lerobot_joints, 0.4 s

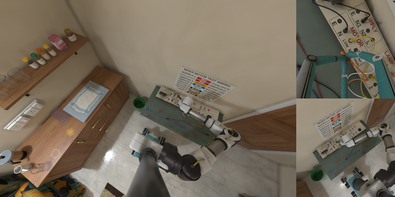R joints 73 41 -102 112 54 -62 140, 574 -86 906, 27 15 -95, 51 -86 1, 0, tips 0 -3 195, 8 2 197, -8 1 197. Torso joints 488. Base. Camera 31 20 1991, 37 20 -91, 46 -89 0
{"j1.pos": 73.0, "j2.pos": 41.4, "j3.pos": -102.4, "j4.pos": 112.0, "j5.pos": 53.8, "j6.pos": -61.6, "j7.pos": 139.7, "grip.pos": 0, "thumb_x.pos": 0.0, "thumb_y.pos": -2.8, "thumb_z.pos": 195.2, "index_x.pos": 8.5, "index_y.pos": 1.5, "index_z.pos": 197.3, "middle_x.pos": -8.1, "middle_y.pos": 1.4, "middle_z.pos": 197.3, "t1.pos": 488.4, "forward.pos": 0.0, "left.pos": 0.0, "turn_left.pos": 0.0}

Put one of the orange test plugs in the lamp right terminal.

{"j1.pos": 77.3, "j2.pos": 34.7, "j3.pos": -112.7, "j4.pos": 105.2, "j5.pos": 40.3, "j6.pos": -76.9, "j7.pos": 132.3, "grip.pos": 10, "thumb_x.pos": 0.0, "thumb_y.pos": 8.2, "thumb_z.pos": 190.6, "index_x.pos": -15.8, "index_y.pos": -8.6, "index_z.pos": 186.1, "middle_x.pos": 16.3, "middle_y.pos": -8.4, "middle_z.pos": 186.3, "t1.pos": 488.1, "forward.pos": 0.0, "left.pos": -0.1, "turn_left.pos": 0.0}
